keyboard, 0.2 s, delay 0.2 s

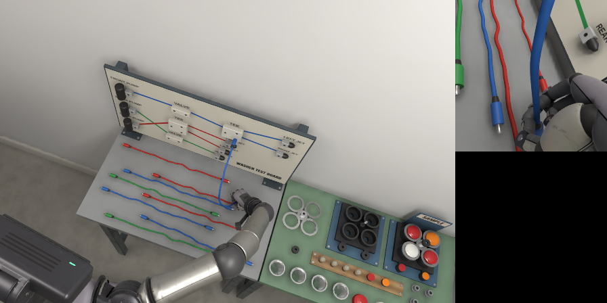R 186 1413 469, -10 99 2, -46 -6 89, 0, tips 14 35 89, 16 42 91, 6 37 52, -8 36 47. Base. Camera 1443, 10 89 44, 99 -11 0

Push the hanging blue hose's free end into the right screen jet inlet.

> d1 f1
